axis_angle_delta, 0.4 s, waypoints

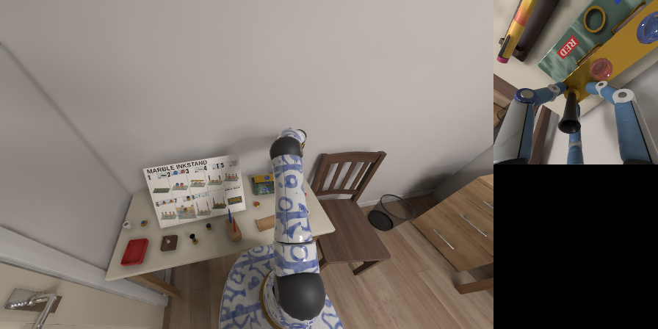R 587 -253 892, -1 0 -100, 98 20 -1, 36, tips 0 -26 147, 22 13 147, -23 12 146. Base. Camera 19 132 1598, 69 -16 -70, -23 -97 0

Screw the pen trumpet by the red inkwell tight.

position: 0.0 0.0 -0.2; rotation: 0.23 0.81 -0.54 0.2; gripper: 2.8; thumb: 0.0 -0.4 0.0; index: -0.7 -0.5 0.0; middle: 0.7 -0.3 0.0
base: 0.0 0.0 0.0
